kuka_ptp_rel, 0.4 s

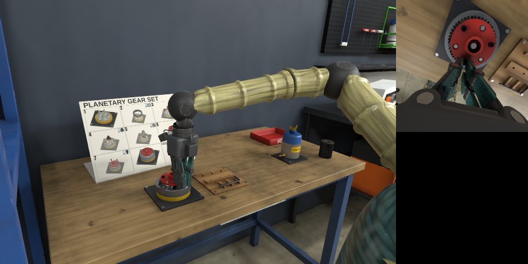R joints 119 30 70 106 -67 -79 -118, 690 -25 78, 1 0 -100, 11 -99 0, 8. Torso joints 470. Base. Camera 66 376 473, 77 -56 -31, -58 -81 3

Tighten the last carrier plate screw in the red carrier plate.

PTP_REL {A1 3.98, A2 -3.51, A3 -5.36, A4 -1.50, A5 3.87, A6 4.27, A7 43.54}
GRIP(0.1)
